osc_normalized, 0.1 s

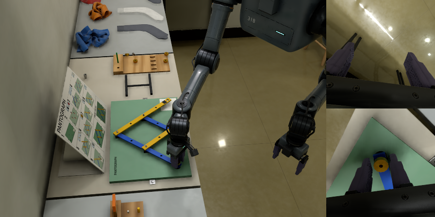R 513 -20 48, 1 0 -100, 98 20 1, 34. L 242 308 128, 0 0 -100, 0 100 0, 94. Base. Camera 1176 670 1220, -48 -56 -67, -76 65 0

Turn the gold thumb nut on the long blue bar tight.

[0.000, 0.000, 0.000, 0.004, 0.002, 0.331, 0.27, 0.000, 0.000, 0.000, 0.000, 0.000, 0.000, -1.00, 0.000, 0.000, 0.000]
